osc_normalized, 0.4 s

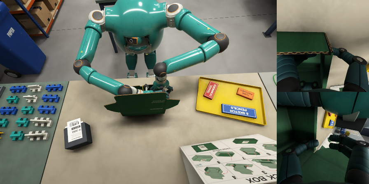R 571 162 95, 5 90 -43, -19 43 88, 24, tips 0 -19 127, 12 23 130, -12 22 130. L 488 148 16, 7 8 -99, -4 100 8, 29, tips 0 24 129, 12 -22 130, -12 -23 131. Base. Camera 863 71 785, -45 -8 -89, -1 100 -9

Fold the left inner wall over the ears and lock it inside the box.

[0.000, 0.000, 0.000, 0.000, 0.000, 0.000, 0.59, 0.000, -0.040, 0.019, 0.000, 0.002, 0.014, 0.000, 0.010, 0.014, 0.000, 0.000, 0.000, 0.000, 0.000, 0.000, 0.52, 0.000, 0.000, 0.000, 0.000, 0.000, 0.000, 0.000, 0.000, 0.000, 0.000, 0.000, 0.000]
